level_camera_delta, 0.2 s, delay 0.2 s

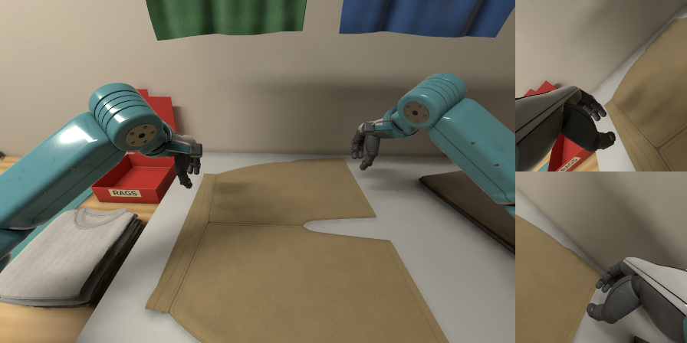R 271 287 462, 0 100 7, 3 -7 100, 34, tips 16 24 123, 21 71 125, 4 74 125. L -156 287 389, 0 100 8, -3 8 -100, 34, tips 16 -24 123, 21 -72 125, 4 -75 125. Base. Head -8 35. Camera 1237, 0 57 82, 100 0 0

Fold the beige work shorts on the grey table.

R507518566498501500507t499495501i500503500m500500501 L505517554498501500507t499505501i500497501m500500501
